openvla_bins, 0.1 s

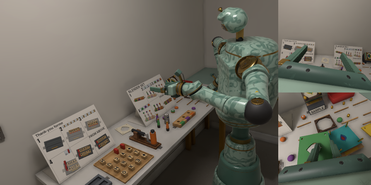R 570 -9 1868, -37 49 79, 76 -33 56, 35. L 109 -32 1146, -70 -11 71, 71 -24 67, 110. Base. Camera 837, -12 -92 -37

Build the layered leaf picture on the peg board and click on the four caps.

130 128 129 130 141 133 76 128 128 128 128 128 128 255 128 128 128
